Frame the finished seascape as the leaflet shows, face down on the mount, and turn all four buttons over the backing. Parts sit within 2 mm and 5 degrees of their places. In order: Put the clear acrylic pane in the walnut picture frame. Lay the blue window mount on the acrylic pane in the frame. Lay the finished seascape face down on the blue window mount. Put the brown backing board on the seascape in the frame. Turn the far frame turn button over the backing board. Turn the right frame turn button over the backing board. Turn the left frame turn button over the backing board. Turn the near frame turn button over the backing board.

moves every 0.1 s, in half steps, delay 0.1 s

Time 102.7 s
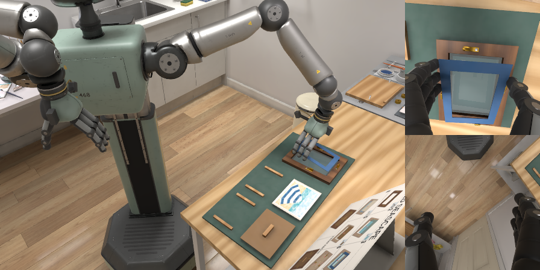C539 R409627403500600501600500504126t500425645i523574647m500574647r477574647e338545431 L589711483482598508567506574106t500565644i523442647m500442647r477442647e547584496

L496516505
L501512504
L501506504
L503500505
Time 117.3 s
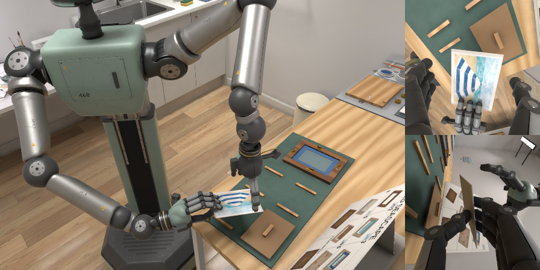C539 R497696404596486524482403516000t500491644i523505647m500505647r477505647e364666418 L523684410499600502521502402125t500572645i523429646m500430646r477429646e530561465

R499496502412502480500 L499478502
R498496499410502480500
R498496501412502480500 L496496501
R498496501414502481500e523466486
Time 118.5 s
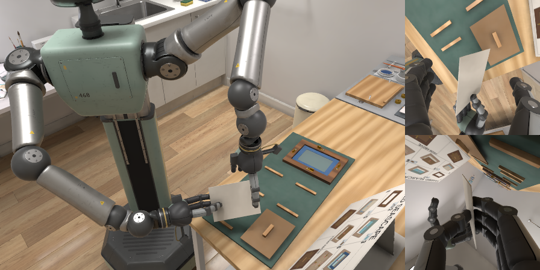C539 R497696404595506530474564572000t500491644i523505647m500505647r477505647e369648408 L523681410499600502521503402125t500572645i523429646m500430646r477429646e531560468

R497496503410500481500e494484492
R497496503420500482500e493492496
R498496501431502486500e495496496
R497498503451502490500
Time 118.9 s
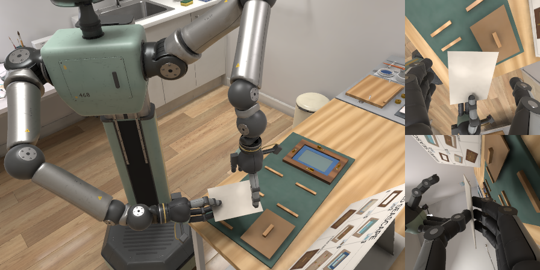C539 R497696404597510524486597520000t500491644i523505647m500505647r477505647e367645406 L523681410499600502521503402125t500572645i523429646m500430646r477429646e531560468

R497498503469500493500e493510502
R499498502487500496500
hold
R498496501500500500500
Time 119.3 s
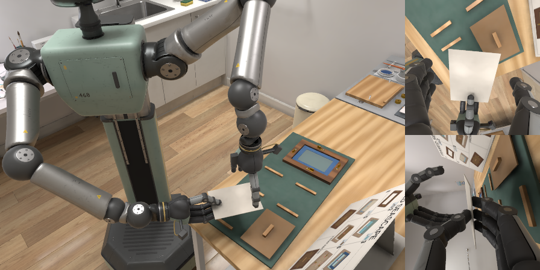C539 R497696404597510521490600500000t500491644i523505647m500505647r477505647e365645406 L523681410499600502521503402125t500572645i523429646m500430646r477429646e531560468

hold
hold
L499502504
L499510504501500498500
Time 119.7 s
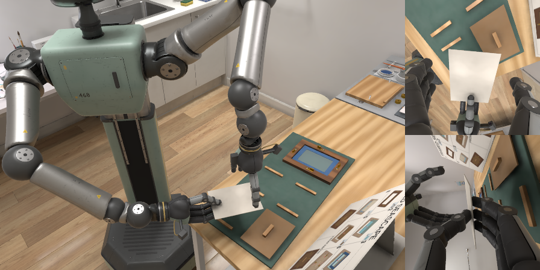C539 R497696404597510521490599500000t500491644i523505647m500505647r477505647e365645406 L523681410499600502521502402125t500572645i523429646m500430646r477429646e531560468

L499522502501502496500
L498532499501502496500
L499538502503502497500
L499540502
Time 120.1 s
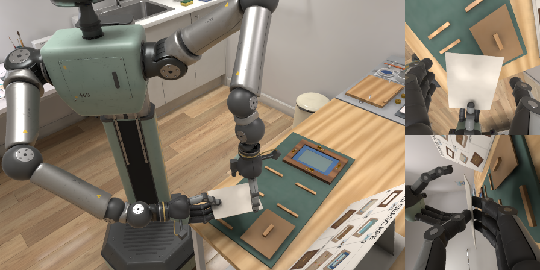C539 R497696404597510521490599500000t500491644i523505647m500505647r477505647e365645406 L523687410501600504520503402125t500572645i523429646m500430646r477429646e531562464

L499536502501500498500
R499498504 L499528502
L499518504501500498500
L497508503
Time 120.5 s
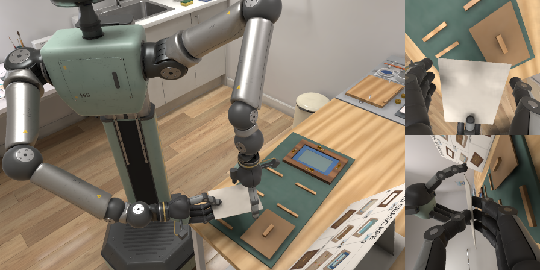C539 R497696404597510521490599500000t500491644i523505647m500505647r477505647e365645406 L523694410503600505520504402125t500572645i523429646m500430646r477429646e532566459

hold
hold
L499498502t500497500i500503500m500502500r500503500
Lt500494500i500506500m500505500r500506500
R498498501 Lm500505500
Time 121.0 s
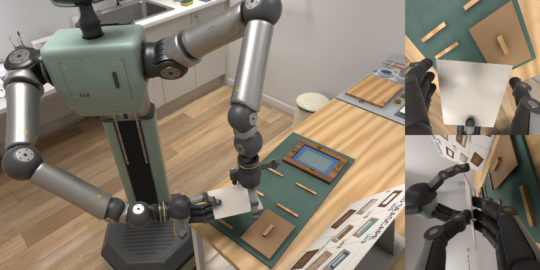C539 R497696404597510521490599500000t500491644i523505647m500505647r477505647e365645406 L523695410503600505520504402123t500571645i523431646m500431647r477431646e532567458

Lt500496500i500506500m500505500r500505500
Lt500497500i500506500m500505500r500506500
Li500506500m500505500r500506500
Lt500497500i500506500m500505500r500506500
Lt500497500i500506500m500505500r500506500
Lt500501500i500501500m500505500r500501500
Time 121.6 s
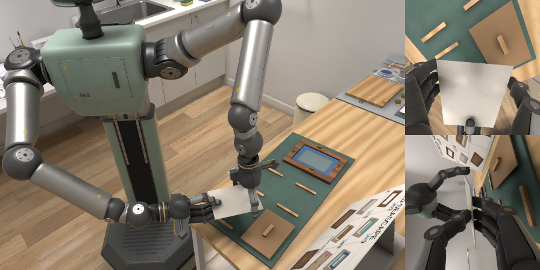C539 R497696404597510521490599500000t500491644i523505647m500505647r477505647e365645406 L523695410503600505520504402108t500565645i523441646m500440647r477440646e532567458

Lm500505500
Lt500497501i500502501m500501500r500502501
Lt500492502i500505501r500505501
Lt500490502m500501501
Li500505500m500503500
Lm500504501
Lt500493501r500505500
hold
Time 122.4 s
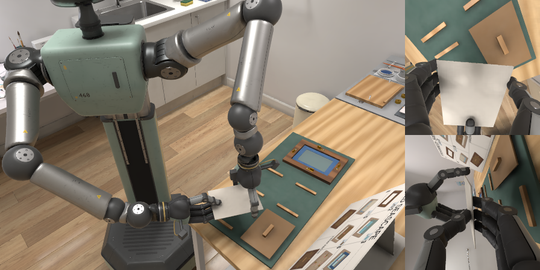C539 R497696404597510521490599500000t500491644i523505647m500505647r477505647e365645406 L523695410503600505520504402105t500565645i523443646m500442647r477442646e532567458

Rt500507497i500495498m500495498r500496498
Rt500502499i500498499m500498499r500499499
Rt500499500i500501500m500501500r500501500
hold
Rt500499500i500501500m500501500r500501500
Ri500501500m500501500r500501500
Rt500497500i500503500m500503500r500503500
Rt500492500i500508500m500508500r500508500
Rt500489500i500511500m500511500r500512500
Rt500491500m500510500
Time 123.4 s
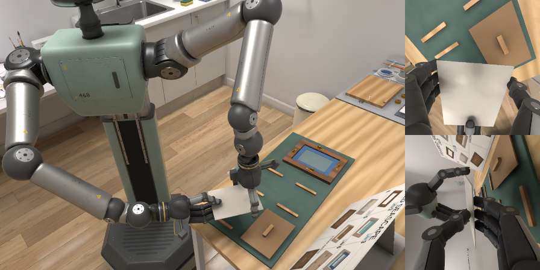C539 R497696404597510521490599500005t500487645i523509647m500509647r477509647e365645406 L523695410503600505520504402105t500565645i523443646m500443647r477443646e532567458

Rt500496500
hold
Ri500502500m500502500r500502500
R491496502t500496500i500505500m500505500r500505500
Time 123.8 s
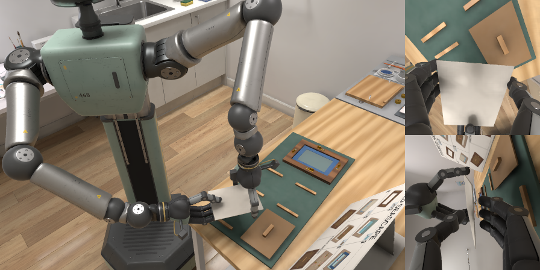C539 R497696404597510521490599500022t500479645i523518647m500519647r477519647e365645406 L523695410503600505520504402105t500565645i523443646m500443647r477443646e532567458

R482496499t500493500i500508500m500508500r500508500 L499498504
R470494495t500489500i500511500m500510500r500510500 L502498507500496500500
R456492493t500489500i500511500m500511500r500511500 L509500513500490500500
R443490489 L522502525500480500500
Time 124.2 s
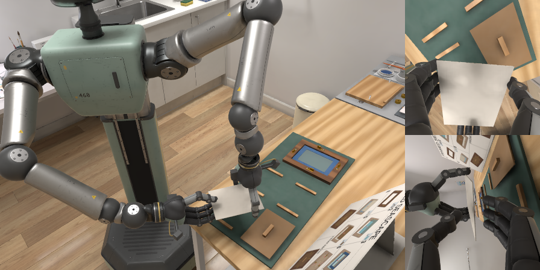C539 R493695403597510521490599500037t500472645i523527647m500527647r477527647e362644405 L524695411503600505522505403105t500565645i523443646m500443647r477443646e532567458

R431488488t500495500 L533502535501470498500
R428486489 L545504545502458499500
R427488487 L556506556502450499500
R439488488 L564508565502444499500e519512547
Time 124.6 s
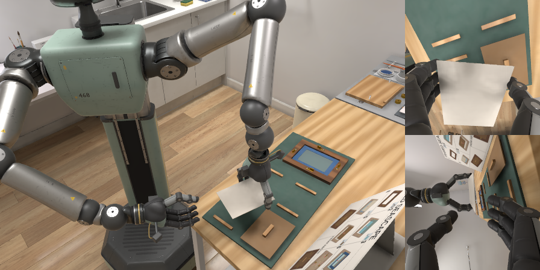C539 R478693400597510521490599500049t500466645i523533647m500533647r477533647e349640402 L533697419502600507547506412105t500565645i523443646m500443647r477443646e537569465

R452490492 L566510566505440497500
R466494494 L569510569505438497500
R480496498e478506504 L569510569503436497500
R490498499 L569510571502436499500
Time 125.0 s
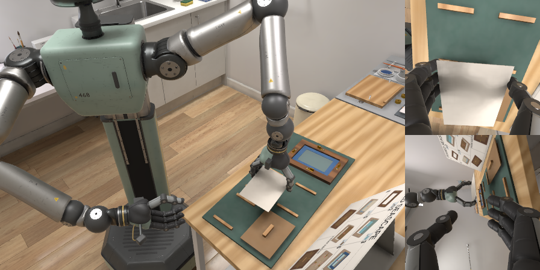C539 R469691398597510521490599500049t500466645i523533647m500533647r477533647e340637401 L548699434499599510582507442105t500565645i523443646m500443647r477443646e541571477

L569508571504438499500
R498498501 L571508571505438497500
L567510568505440497500
L569510569504438499500
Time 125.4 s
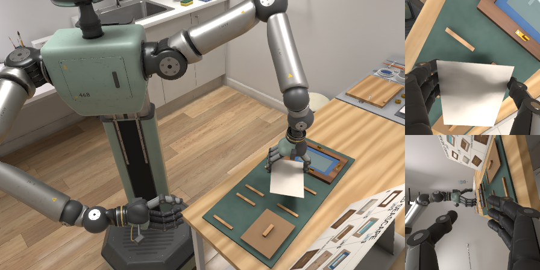C539 R468691398597510521490599500049t500466645i523533647m500533647r477533647e338638402 L563702449495599512599507487105t500565645i523443646m500443647r477443646e542573486

L569508569502438499500
L567508568503438497500
L567510570505438497500
L562510564502442499500
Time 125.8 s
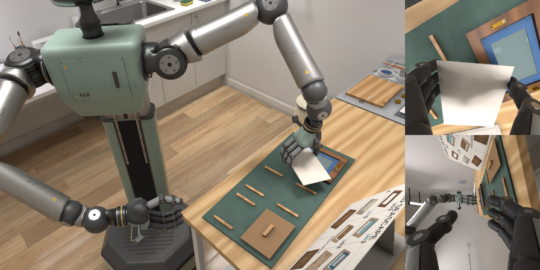C539 R468691398597510521490599500049t500466645i523533647m500533647r477533647e338638402 L579705464490599511593505535105t500565645i523443646m500443647r477443646e544577492

L557508561502448499500
L547506552502456499500
L537502538502466499500
L524500526502478499500
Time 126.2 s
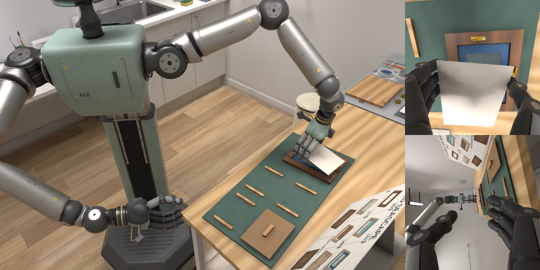C539 R468691398597510521490599500049t500466645i523533647m500533647r477533647e338638402 L591707476487599509574504567105t500565645i523443646m500443647r477443646e546582496

L514500517501486498500
L505498510
L499498504
hold
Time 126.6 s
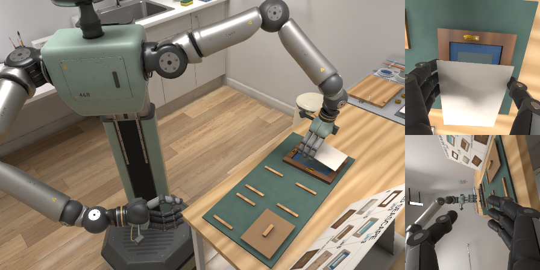C539 R468691398597510521490599500049t500466645i523533647m500533647r477533647e338638402 L594707479487599509568503574105t500565645i523443646m500443647r477443646e547585496

hold
L491502508501500502500
L483506514503498505500i500505501m500502500
L479512521502498509500
L477518522501500511500
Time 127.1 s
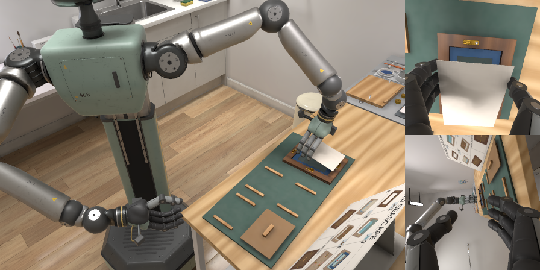C539 R468691398597510521490599500049t500466645i523533647m500533647r477533647e338638402 L592708481484598510567503574105t500565645i523443646m500443647r477443646e547585496

L483520516500500508500
L491518508
L499514504
L501512504
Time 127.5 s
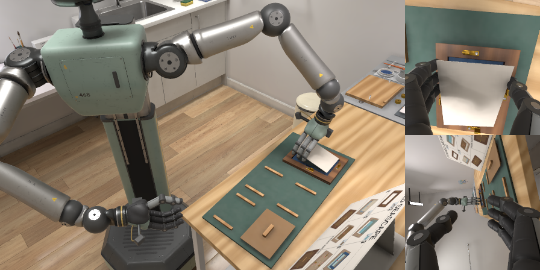C539 R468691398597510521490599500049t500466645i523533647m500533647r477533647e338638402 L589713483479597510567507574105t500565645i523443646m500442647r477443646e548588496

L501506504
L501500504
L501500502503500497500
L500502500506500493500
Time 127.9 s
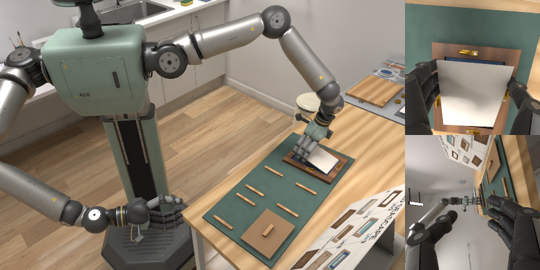C539 R468691398597510521490599500049t500466645i523533647m500533647r477533647e338638402 L590715484479597510567506574105t500565645i523443646m500442647r477442646e549590496

L496502499507500492500
L496502499507500492500
L499500498
L501500496502500499500
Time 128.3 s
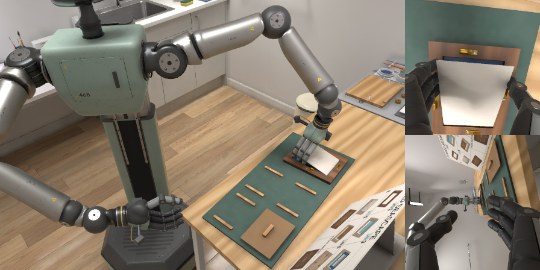C539 R468691398597510521490599500049t500466645i523533647m500533647r477533647e338638402 L590716483485598515567499574105t500565645i523443646m500442647r477442646e549590495

hold
L500498500t500495501i500504501m500502500r500504501
Lt500498500i500501500m500501500r500501500
L498498499t500501500i500499500m500499500r500499500
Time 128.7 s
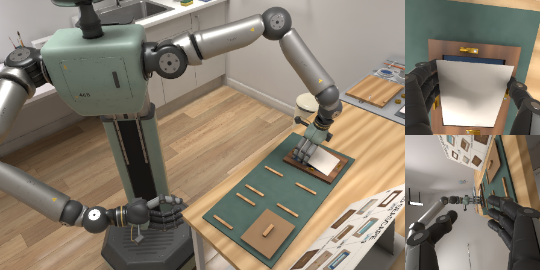C539 R468691398597510521490599500049t500466645i523533647m500533647r477533647e338638402 L590716482485598516567498574105t500565645i523443646m500442646r477442646e549590494

hold
Lt500501500i500499500m500499500r500499500
Li500499500m500498500r500499500
Lt500503500i500497500m500496500r500497500
Lt500506500i500492500m500493500r500492500
Lt500506500i500490500m500492500r500491500
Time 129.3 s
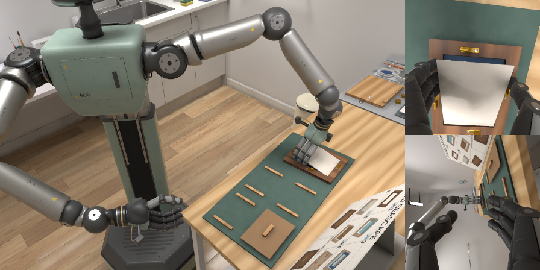C539 R468691398597510521490599500049t500466645i523533647m500533647r477533647e338638402 L590716482485598516567498574110t500567644i523441646m500440647r477440646e549590494

Lt500503500
Lt500499500
Lm500499500
hold
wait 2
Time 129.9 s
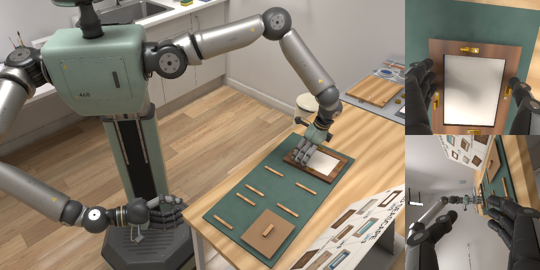C539 R468691398597510521490599500049t500466645i523533647m500533647r477533647e338638402 L590716482485598516567498574121t500570644i523431646m500432646r477431646e549590494

hold
L498490501
L498482501
L495472496498504499500
L489464486498508499500t500498500i500503500m500502500r500502500
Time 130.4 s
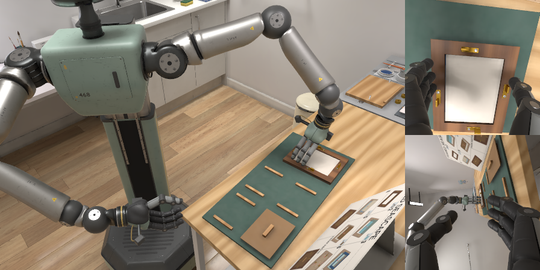C539 R468691398597510521490599500049t500466645i523533647m500533647r477533647e338638402 L590714482485598516567499574121t500570644i523431646m500432646r477431646e549589494

L478466468498518499500t500496502i500503501m500502501r500503501
L467474450496532501500t500498500i500502500m500502500r500502500
L453488426493546502500t500499500
L444496406491554502500
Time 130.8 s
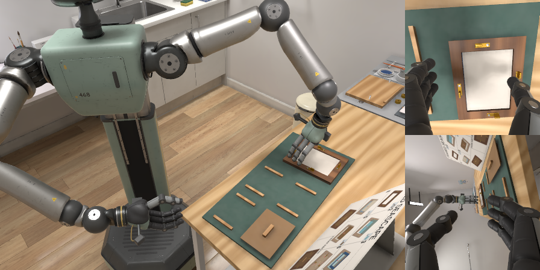C539 R468691398597510521490599500049t500466645i523533647m500533647r477533647e338638402 L585708473487598515580501560117t500568645i523434647m500434647r477434646e547583494

L440502399491558502500
L439502396489562501500
L437502396489562501500e505514464
L437502398489560501500
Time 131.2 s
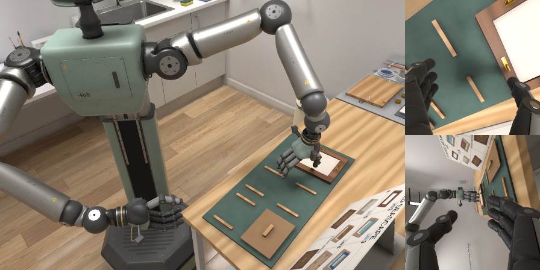C539 R468691398597510521490599500049t500466645i523533647m500533647r477533647e338638402 L572708450493599513598505518116t500568645i523434646m500434647r477434646e547583488

L437502396489562501500
L438500394489562501500
L442502401492558500500
L444500406489554501500e496518443
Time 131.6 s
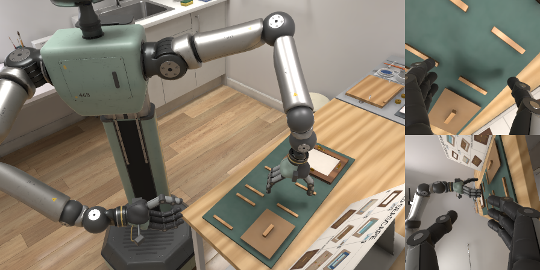C539 R468691398597510521490599500049t500466645i523533647m500533647r477533647e338638402 L559709426496600508596506471116t500568645i523434646m500434647r477434646e548589480

L445500411489552501500e486498429
L449500420491546502500
L461500442493534502500
L475498463496522501500
